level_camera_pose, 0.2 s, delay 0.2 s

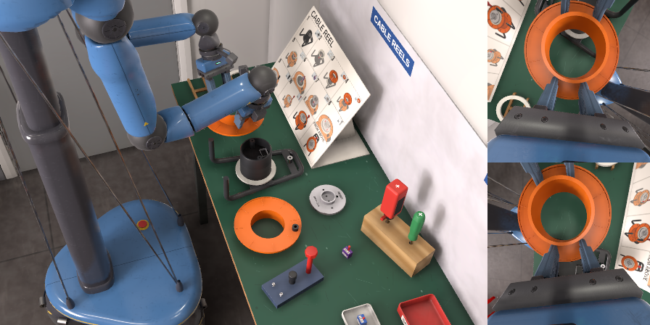R 8 1331 1277, -18 94 29, 84 -1 55, 40. L -65 1333 1384, 19 94 -29, -84 0 -55, 41. Base. Camera 1496, 0 77 64, 100 0 0
R502833569482594529584499555040 L484833596519594471416500445041 B500500500

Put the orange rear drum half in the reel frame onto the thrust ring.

R505831555489593534595500532040 L496831583511593466405500468040
